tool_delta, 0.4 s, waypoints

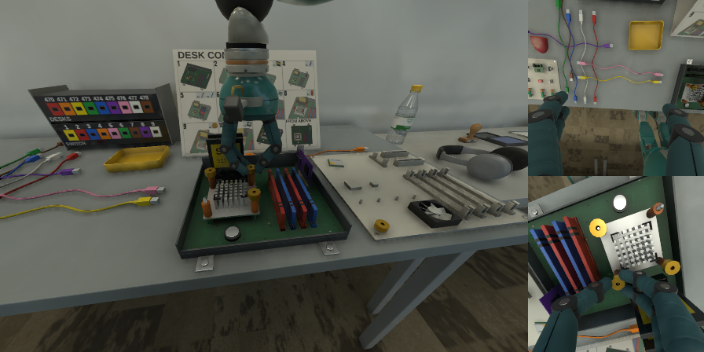R -23 162 287, 0 100 1, -99 0 13, 8, tips 0 -13 145, 12 12 146, -12 13 147. L -425 -79 258, -1 100 0, 99 1 14, 126, tips 0 75 145, 12 -74 147, -12 -74 147. Base. Head -8 33. Camera 234, 0 54 84, 100 0 0

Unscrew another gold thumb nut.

R498500500500500409492t500514494i500490496m500489496 L500500500 B500500500
